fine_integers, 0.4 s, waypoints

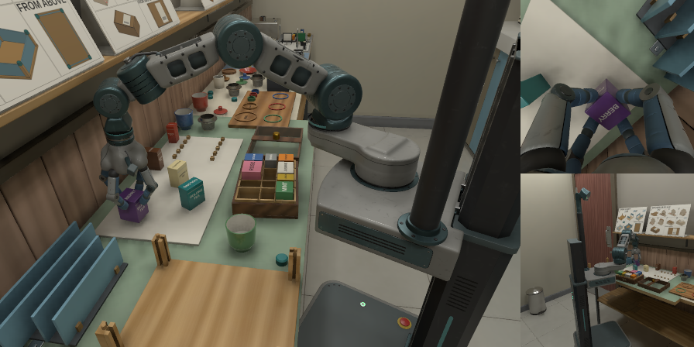R 590 333 82, 8 3 -100, 95 29 8, 49, tips 0 -33 158, 32 0 157, 0 35 158, -31 0 157. Base. Camera -86 760 600, 47 -70 -54, -84 -54 -2
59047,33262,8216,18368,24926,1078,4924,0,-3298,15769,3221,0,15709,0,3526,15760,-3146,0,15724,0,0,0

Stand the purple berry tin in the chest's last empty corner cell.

56377,31029,13937,18107,25021,1249,3457,0,-2140,15387,1987,0,15274,0,1920,15185,-1819,0,15178,-2,2,3
